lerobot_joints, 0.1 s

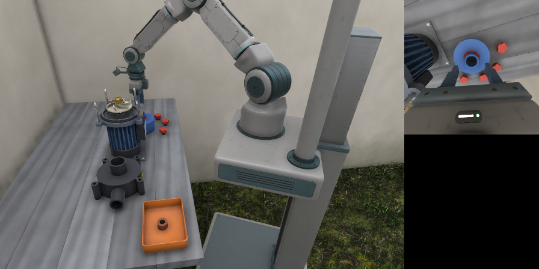R joints 32 50 26 90 -27 46 -12, 609 -148 889, 0 1 -100, 27 -96 -1, 62. Torso joints 561. Base. Camera 33 814 1401, 24 -82 -52, -96 -29 2
{"j1.pos": 32.4, "j2.pos": 49.9, "j3.pos": 25.7, "j4.pos": 90.2, "j5.pos": -26.8, "j6.pos": 46.4, "j7.pos": -11.6, "grip.pos": 57, "t1.pos": 561.5, "forward.pos": 0.0, "left.pos": 0.0, "turn_left.pos": 0.0}

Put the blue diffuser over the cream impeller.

{"j1.pos": 33.8, "j2.pos": 51.3, "j3.pos": 27.7, "j4.pos": 90.7, "j5.pos": -30.0, "j6.pos": 45.3, "j7.pos": -16.0, "grip.pos": 57, "t1.pos": 561.5, "forward.pos": 0.0, "left.pos": 0.0, "turn_left.pos": 0.0}
